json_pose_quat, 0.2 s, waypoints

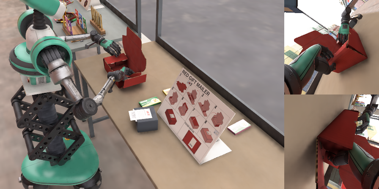R 525 -98 32, 85 -5 -53, 0 100 -10, 0, tips 17 40 124, 22 53 126, 3 50 125, -12 47 121, -27 47 108. L 513 146 81, 43 -51 -74, -8 80 -60, 25, tips 16 -34 121, 20 -71 125, 4 -76 124, -13 -79 121, -27 -81 109. Base. Camera -134 -1527 1111, 36 71 -61, 89 -46 0
{"right": {"position": [0.525, -0.098, 0.032], "rotation": [0.485, -0.024, 0.873, -0.043], "gripper": 0.000, "thumb": [0.017, 0.040, 0.124], "index": [0.022, 0.053, 0.126], "middle": [0.003, 0.050, 0.125], "ring": [-0.012, 0.047, 0.121], "little": [-0.027, 0.047, 0.108]}, "left": {"position": [0.513, 0.146, 0.081], "rotation": [0.199, -0.106, 0.927, -0.299], "gripper": 0.025, "thumb": [0.016, -0.034, 0.121], "index": [0.020, -0.071, 0.125], "middle": [0.004, -0.076, 0.124], "ring": [-0.013, -0.079, 0.121], "little": [-0.027, -0.081, 0.109]}, "base": [0.000, 0.000, 0.000]}

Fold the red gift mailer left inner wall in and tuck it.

{"right": {"position": [0.526, -0.101, 0.020], "rotation": [0.498, -0.024, 0.866, -0.043], "thumb": [0.020, 0.074, 0.106], "index": [0.019, 0.033, 0.116], "middle": [0.005, 0.041, 0.120], "ring": [-0.012, 0.043, 0.119]}, "left": {"position": [0.513, 0.128, 0.079], "rotation": [0.230, -0.096, 0.942, -0.225], "gripper": 0.004, "thumb": [0.016, -0.045, 0.118], "index": [0.020, -0.058, 0.122], "middle": [0.004, -0.066, 0.123], "ring": [-0.013, -0.073, 0.121], "little": [-0.027, -0.076, 0.109]}}
